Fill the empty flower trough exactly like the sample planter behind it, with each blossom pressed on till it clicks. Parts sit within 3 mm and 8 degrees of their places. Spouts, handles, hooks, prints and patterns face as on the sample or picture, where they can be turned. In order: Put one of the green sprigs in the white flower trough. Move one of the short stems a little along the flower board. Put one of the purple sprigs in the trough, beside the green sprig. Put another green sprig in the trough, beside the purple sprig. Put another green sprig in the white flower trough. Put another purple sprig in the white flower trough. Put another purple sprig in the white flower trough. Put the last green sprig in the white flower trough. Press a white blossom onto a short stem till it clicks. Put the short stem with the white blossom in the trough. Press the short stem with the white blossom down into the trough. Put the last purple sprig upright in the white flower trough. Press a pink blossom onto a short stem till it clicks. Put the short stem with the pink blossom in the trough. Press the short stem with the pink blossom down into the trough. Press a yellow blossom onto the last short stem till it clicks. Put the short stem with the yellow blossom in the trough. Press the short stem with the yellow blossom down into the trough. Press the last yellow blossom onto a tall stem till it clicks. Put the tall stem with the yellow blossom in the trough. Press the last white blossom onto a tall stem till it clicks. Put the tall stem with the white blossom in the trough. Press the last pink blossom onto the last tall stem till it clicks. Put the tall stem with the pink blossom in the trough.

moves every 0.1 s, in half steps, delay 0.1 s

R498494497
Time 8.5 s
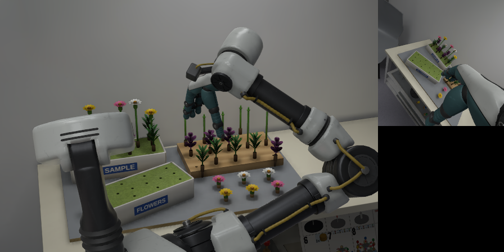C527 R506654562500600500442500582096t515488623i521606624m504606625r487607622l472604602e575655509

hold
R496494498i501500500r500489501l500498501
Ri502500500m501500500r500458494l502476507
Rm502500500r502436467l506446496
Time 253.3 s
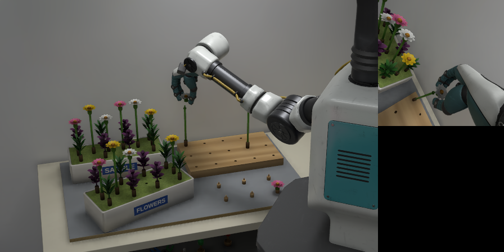C527 R494693682503599514430492571024t515527624i524566626m506566625r490540567l478539559e560672601

R500508500
R500500497
hold
hold
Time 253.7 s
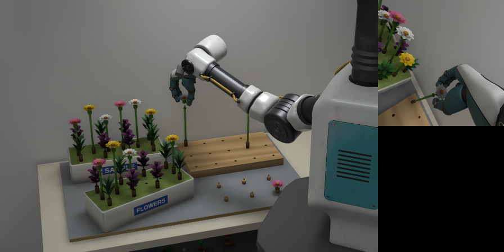C527 R493695683503599515430491571024t515527624i524566626m506566625r490540567l478539559e559672601

hold
hold
hold
R505494496
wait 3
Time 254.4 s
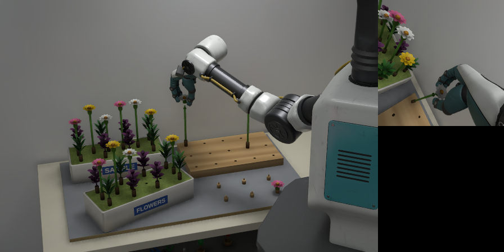C527 R493695683503599515430491571024t515527624i524566626m506566625r490540567l478539559e559672601

R499504498
R500510500
R501512502
R501510502
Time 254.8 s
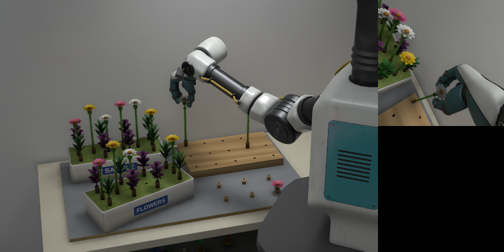C527 R493697683503599515430491571024t515527624i524566626m506566625r490540567l478539559e559672601

hold
R500498497
hold
hold
R503500498t500490500i500510500m500511500
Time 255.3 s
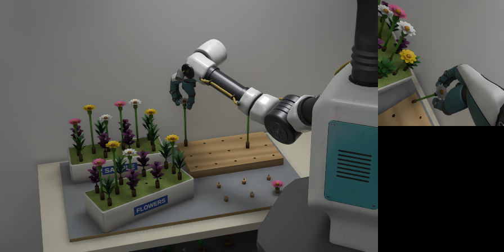C527 R493699684503599515430491571024t515527624i524566626m506566625r490540567l478539559e559672600

R503502498
R500498497t500492500
R500488497
R502476496
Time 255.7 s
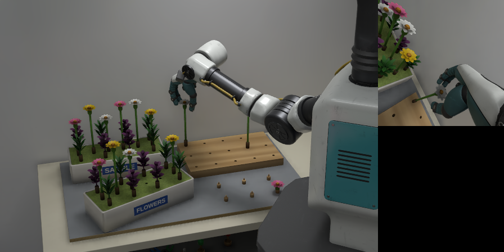C527 R493699684503599515430491571043t515518625i524576626m506576625r490540567l478539559e559673600

R504468495
R504464495498500501500
R507466492494498502500
R515476487492498503500
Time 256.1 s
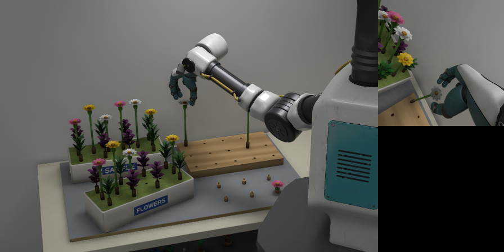C527 R493694683502599514430492571044t515517625i524576626m506577625r490540567l478539559e559671601

R523486481491500504500
R525502477489500505500
R521508482489500505500
R513516488
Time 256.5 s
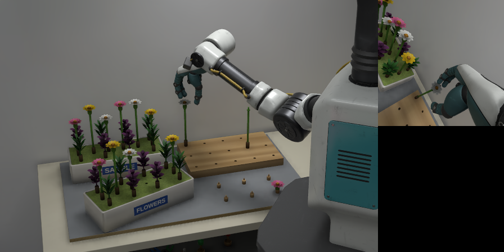C527 R497693680499600507430494571044t515517625i524576626m506577625r490540567l478539559e565672603

R507518492
R505522496
R508530497
R506532498
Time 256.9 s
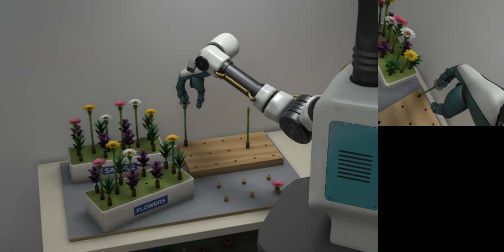C527 R498695679497600507430493571044t515517625i524576625m506576625r490540567l478539559e568674603

R506534498495500496500
R506536498
hold
hold
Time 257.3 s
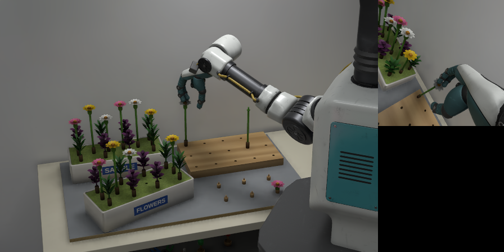C527 R499695679494600508430491571044t515517625i524577625m506577625r490540567l478539559e570674603

R502532496494500492500i500499501
R499520496m500499501
R499508496
R498496497i500498500
R493488498
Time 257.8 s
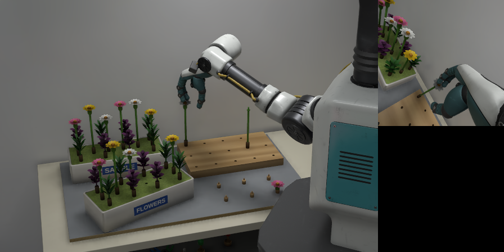C527 R499695679495600507430492571044t515517625i524576626m506576625r490540567l478539559e570674604

R485482506502500493500
R477480512510500493500
R475486516512502493500i500501500
R479496513512502493500
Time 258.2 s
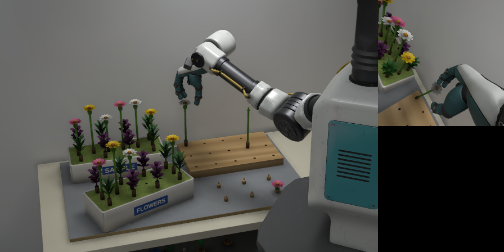C527 R496693681499600508430494571043t515517625i524575625m506576626r490540567l478539559e564672603

R489506508509500496500
R498514501506500498500
R502510499
R502502496
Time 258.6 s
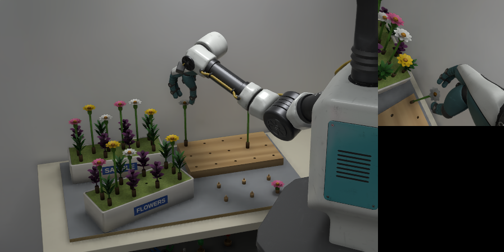C527 R493694684503599514430492571044t515517625i524576625m506576626r490540567l478539559e559671601

hold
hold
hold
R500512497t500505500i500495500m500494500
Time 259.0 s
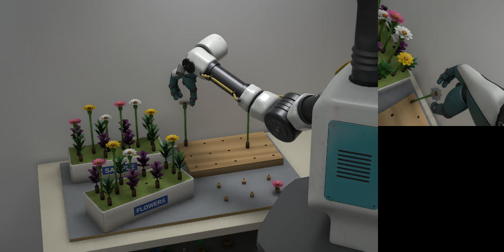C527 R493695684503599515430491571044t515517625i524576625m506576626r490540567l478539559e559671601

R500524497
R500528497t500505500i500495500m500494500
R500518497t500505500i500495500m500495500
R500510497t500504500i500495500
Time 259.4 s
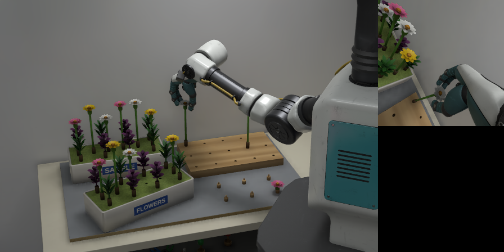C527 R493700684503599514430491571033t515522625i524571625m506569626r490540567l478539559e559672600

Rt500505500i500496500
Rt500501500i500499500m500498500r500500499
Ri500499500
R502492496t500501500m500500499
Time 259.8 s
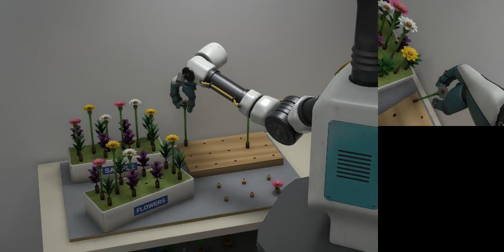C527 R493701684503599515430491571025t515526625i524567625m506566626r490540566l478539559e559673600

R502486496
R502480496
R500476497
R500480497m500500501
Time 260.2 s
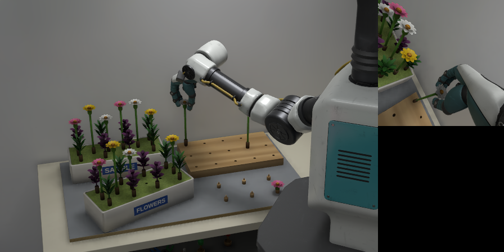C527 R493699683502599515430491571024t516527625i524566625m506566625r490540566l478539559e559673600

hold
hold
hold
R501518502490500500500
R502538503480500500500
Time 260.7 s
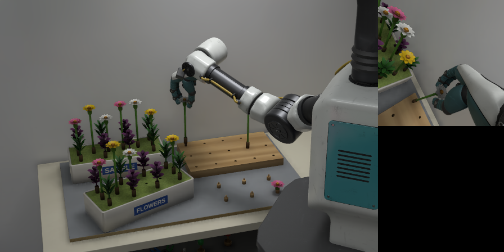C527 R493697684503599515430491571024t516527625i524566625m506566626r490540566l478539559e559672601

R501542502484500499500
R500534500
R500518497
hold
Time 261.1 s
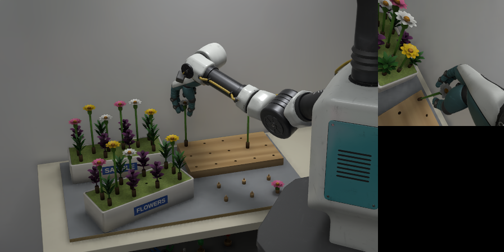C527 R493706684503600505430499571024t516527625i524566625m506566626r490540566l478539559e557669602

hold
hold
R500496497
Rt499506500i500495500m500494500
hold
